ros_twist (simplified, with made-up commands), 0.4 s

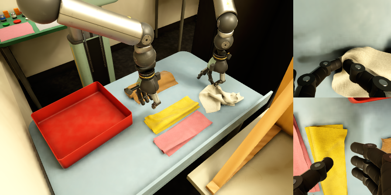R 517 -20 101, 4 7 -100, -100 0 -4, 27, tips 0 -23 145, 23 22 146, 0 21 146, -23 22 147. L 559 354 44, 3 3 -100, 100 1 3, 0, tips 0 10 145, 23 -83 143, 0 -7 147, -23 -82 144. Base. Camera 984 -375 714, -58 41 -70, 60 80 -2

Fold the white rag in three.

right_twist: {linear: {x: 0.007, y: 0.007, z: 0.019}, angular: {x: 0.08, y: 0.00, z: -0.02}}
right_gripper: {position: 0.027}
right_thumb: {thumb_x: 0.000, thumb_y: 0.000, thumb_z: 0.000}
right_index: {index_x: 0.000, index_y: 0.000, index_z: 0.000}
right_middle: {middle_x: 0.000, middle_y: 0.000, middle_z: 0.000}
right_ring: {ring_x: 0.000, ring_y: 0.000, ring_z: 0.000}
left_twist: {linear: {x: 0.028, y: -0.018, z: 0.109}, angular: {x: 0.02, y: -0.03, z: 0.00}}
left_gripper: {position: 0.000}
left_thumb: {thumb_x: 0.000, thumb_y: 0.000, thumb_z: 0.000}
left_index: {index_x: 0.000, index_y: 0.013, index_z: 0.007}
left_middle: {middle_x: 0.000, middle_y: 0.000, middle_z: 0.000}
left_ring: {ring_x: 0.000, ring_y: 0.008, ring_z: 0.003}
cmd_vel: {linear: {x: 0.000, y: 0.000}, angular: {z: 0.000}}
